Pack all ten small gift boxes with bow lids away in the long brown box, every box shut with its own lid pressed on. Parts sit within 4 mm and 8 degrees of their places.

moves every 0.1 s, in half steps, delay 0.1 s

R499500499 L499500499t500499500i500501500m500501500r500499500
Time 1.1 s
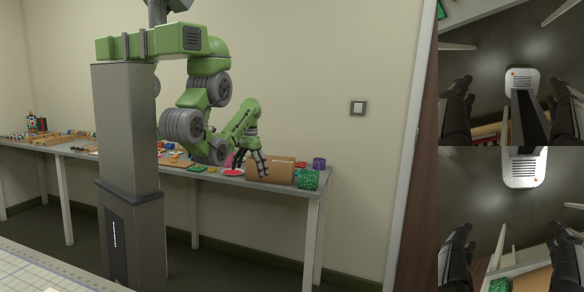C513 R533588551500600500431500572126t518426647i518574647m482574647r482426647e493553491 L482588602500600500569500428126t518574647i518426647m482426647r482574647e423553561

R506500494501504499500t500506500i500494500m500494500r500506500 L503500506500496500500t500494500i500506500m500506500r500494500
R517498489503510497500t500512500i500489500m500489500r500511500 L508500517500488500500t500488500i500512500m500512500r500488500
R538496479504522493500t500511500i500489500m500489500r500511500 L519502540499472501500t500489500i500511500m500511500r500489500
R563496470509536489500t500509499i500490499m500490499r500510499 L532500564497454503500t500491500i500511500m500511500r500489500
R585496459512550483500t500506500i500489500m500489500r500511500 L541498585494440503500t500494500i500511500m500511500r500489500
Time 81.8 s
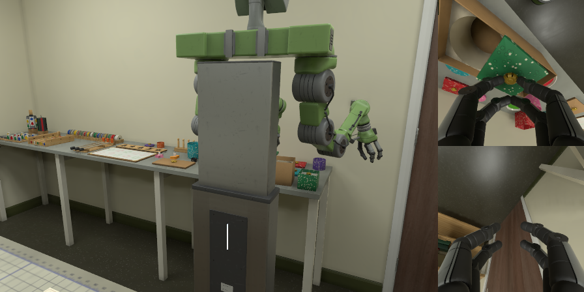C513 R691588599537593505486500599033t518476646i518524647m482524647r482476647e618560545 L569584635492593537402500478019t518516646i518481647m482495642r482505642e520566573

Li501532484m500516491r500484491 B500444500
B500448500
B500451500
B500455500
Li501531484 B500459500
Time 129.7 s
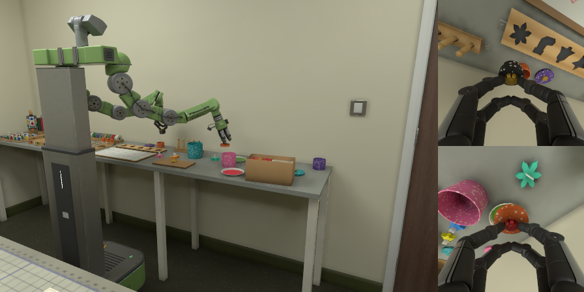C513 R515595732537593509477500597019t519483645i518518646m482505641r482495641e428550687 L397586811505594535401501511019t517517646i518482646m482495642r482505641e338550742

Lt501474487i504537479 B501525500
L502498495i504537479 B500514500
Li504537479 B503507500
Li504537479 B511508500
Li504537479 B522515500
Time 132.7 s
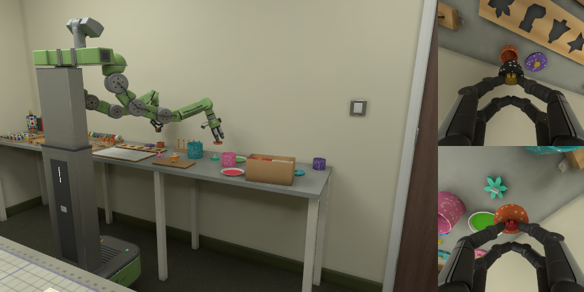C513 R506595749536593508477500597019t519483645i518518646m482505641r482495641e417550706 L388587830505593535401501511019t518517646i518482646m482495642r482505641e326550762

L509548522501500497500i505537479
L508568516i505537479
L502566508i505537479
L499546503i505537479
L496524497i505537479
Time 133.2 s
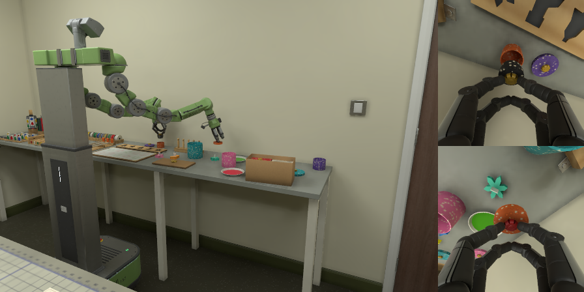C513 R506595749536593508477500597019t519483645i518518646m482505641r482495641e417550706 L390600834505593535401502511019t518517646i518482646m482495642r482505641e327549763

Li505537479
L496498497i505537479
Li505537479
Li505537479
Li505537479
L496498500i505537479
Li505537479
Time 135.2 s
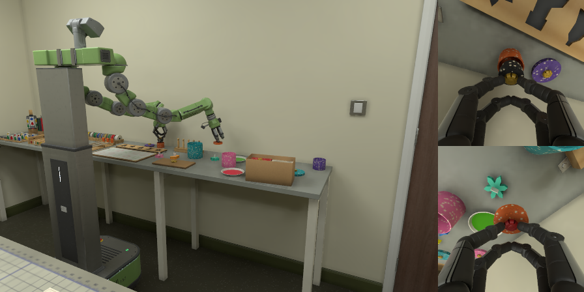C513 R506595749536593508477500597019t519483645i518518646m482505641r482495641e417550706 L391607834499594534401496510019t518517646i518482646m482495642r482505641e330545764

Ri501463480 L495528498i505537479
Ri501463480 L496524497i506537479
Ri501463480 L496518497i506537479
Ri501463480 L496510497i506537479
Ri501463480 Li506537479
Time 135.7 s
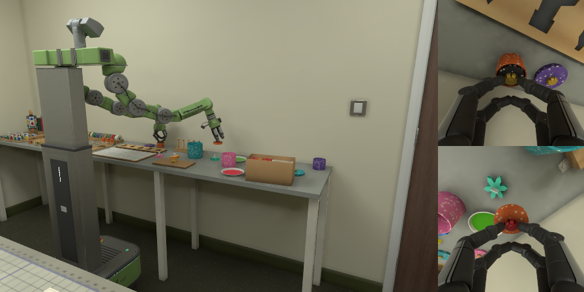C513 R506595749536593508477500597019t519483645i518518646m482505641r482495641e417550706 L391614834499594534401496510019t518517646i518482646m482495642r482505641e330545765

Ri501463480 L495498498i506537479
Ri501463480 Li506537479
Ri502463480 Li506537479
Ri502463480 Li506537479
Ri502463480 Lt500478490i505533483m500519489r500481489
Ri502463480 Lt500490497i502515495m500508496r500492496
Ri502463480 L496496497t500501500i500500501m500500501r500500501
Rt499524488i502463480 L496494497i500499500m500499500r500501500
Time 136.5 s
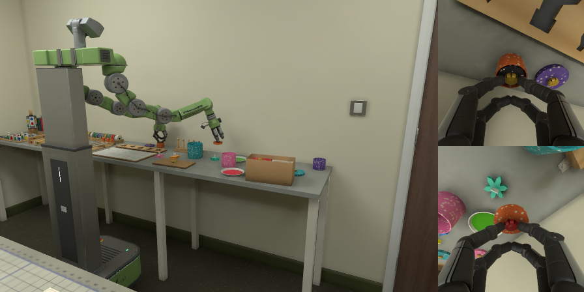C513 R506595749536593508477500597019t519483645i518518646m482505641r482495641e417550706 L391614834500594534401496510021t518519646i518481647m482494642r482506642e330545765

Ri502463480 Lt500501499i500499499m500499499r500501499
Ri502463480 L495496498t500501499i500499499m500499499r500502499
Ri502463480 Lt500503500i500497500m500497500r500503500
Ri502463480 Lt500503500i500496500
Ri501463480 Li500498500m500494502r500506502
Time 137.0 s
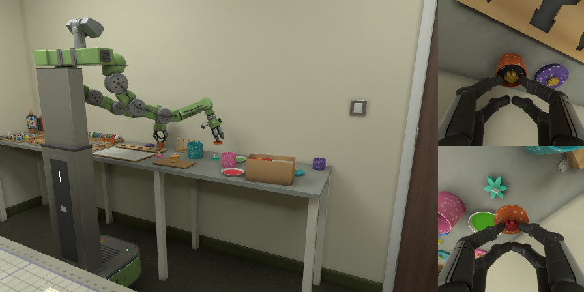C513 R506595749536593508477500597019t518483645i518518646m482505641r482495641e417550706 L391614834500594534401496510027t518522646i518478646m482491642r482509642e330545765

Ri501463480 L496494497m500490503r500509503
Ri501463480 L496492497m500489503r500510503
Ri501463480 L495484498t500500501m500491503r500508503
L493474499r500506502
L479472503501500497500
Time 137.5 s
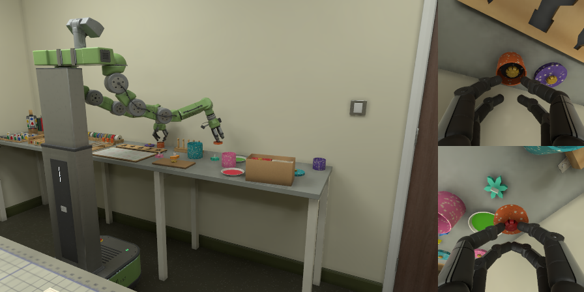C513 R506595749536593508477500597019t518483645i518518646m482505641r482495641e417550706 L391612834500594534401496510030t518523646i518477646m482479646r482520646e330545764

L460478509503500496500m500498500
L437486517503500496500
L426492523505500496500
L432498520505500496500
L452500515
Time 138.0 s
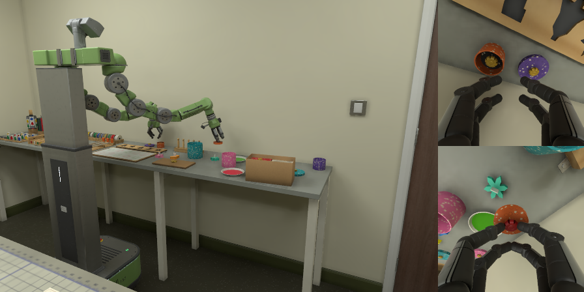C513 R506595749536593508477500597019t518483645i518518646m482505641r482495641e417550706 L378608838503593537401499511030t518523647i518477646m482477646r482523646e320556763

L477498507
hold
L497498499
hold
Lt501502500i500498500m500499500r500502500
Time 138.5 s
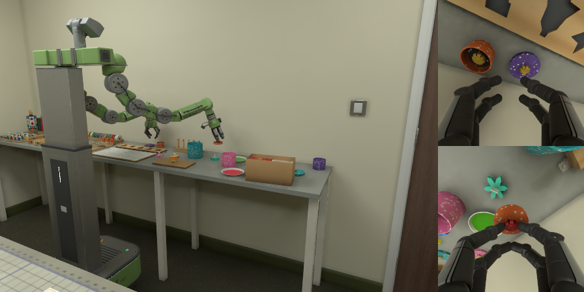C513 R506595749536593508477500597019t518483645i518518646m482505641r482495641e417550706 L374608839504593537401500511030t518523647i518477646m482477646r482523646e316559762

L488506503m500498500r500503500
L478514511
L467534518499500498500t500501500
L459550526
L464550522
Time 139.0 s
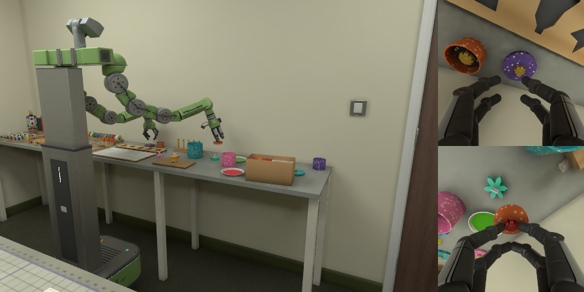C513 R506595749536593508477500597019t518483645i518518646m482505641r482495641e417550706 L369613842504593537401500511034t519525647i518475646m482475647r482526646e314560763

L479534512
L492522502502500499500
L497512499
hold
L497500499
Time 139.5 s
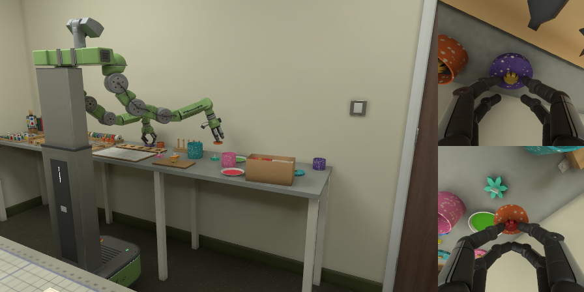C513 R506595749536593508477500597019t518483645i518518646m482505641r482495641e417550706 L366621845504593537401500510035t519525647i518475646m482475647r482526646e312562764

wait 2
Lt500498500i500501500m500501500r500499500
Lt500492500i500507500m500507500r500493500
Lt500489500i500511500m500512500r500488500
Lt500498499i500502499m500503499r500497499
Lt500491496i500513495m500513495r500488495
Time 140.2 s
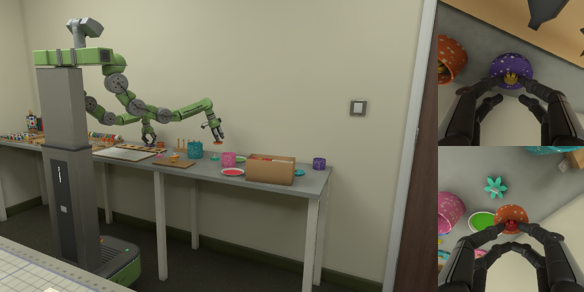C513 R506595749536593508477500597019t518483645i518518646m482505641r482495641e417550706 L366621845504593537401500510023t519519647i518480647m482480647r482520647e312562764

Lt500481491i500527487m500524488r500476488
Lt500474487i500536481m500532482r500468482
R489494505 Lm500522487r500478487
R478490513500498500500 L496494497t500474487i500536481m500521488r500479488
R454482529500496500500 L496484497
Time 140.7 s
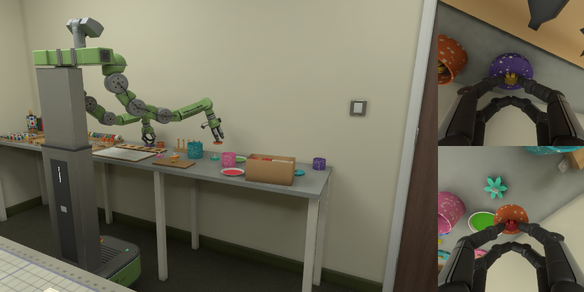C513 R505595750536593508477500597019t518483645i518518646m482505641r482495641e416550706 L366621845504593537401500510019t519517645i518482645m482495640r482505640e311562763

R432474544500494500500 L495474498
R412476561500492500500i499463480 L483450502
R397484572500490500500t501524489i499463480 L466426503
R389490579500490500500i499463480 L442410504
R389494578500490500500i499463479 L419406506
